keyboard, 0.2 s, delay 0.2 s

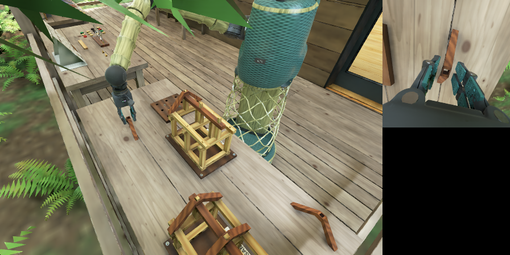R -317 661 767, 1 100 0, -88 0 -48, 38. Base. Camera 743, 0 69 72, 100 0 0

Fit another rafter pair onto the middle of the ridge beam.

> x27
